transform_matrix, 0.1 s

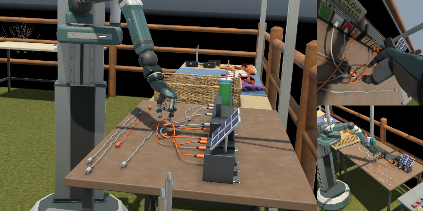R 624 350 87, 11 -12 -99, 73 69 0, 17, tips 15 24 125, 15 68 126, 6 43 74. Base. Camera 2352 84 498, -97 13 -21, 13 99 4
matrix: -0.679 0.725 0.112 0.624 0.716 0.689 -0.118 0.350 -0.163 0.000 -0.987 0.087; gripper: 0.017; thumb: 0.015 0.024 0.125; index: 0.015 0.068 0.126; middle: 0.006 0.043 0.074
base: 0.000 0.000 0.000

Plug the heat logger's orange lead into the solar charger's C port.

matrix: -0.679 0.725 0.112 0.624 0.716 0.689 -0.118 0.350 -0.163 0.000 -0.987 0.086; gripper: 0.011; thumb: 0.015 0.027 0.125; index: 0.015 0.063 0.126
